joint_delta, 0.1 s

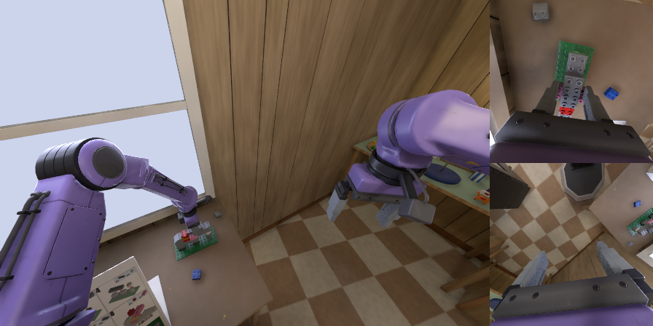R joints 153 54 60 118 -10 -118 96, 373 -201 489, 0 0 -100, 0 100 0, 94. L joints 124 15 5 98 -19 -32 148, 501 284 121, 1 0 -100, -83 -56 -1, 47. Torso joints 825. Base. Camera 136 11 794, 78 10 -61, 13 -99 0

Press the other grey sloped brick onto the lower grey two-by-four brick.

R501501500502500500501500 L545507501515520466503500 B500500500
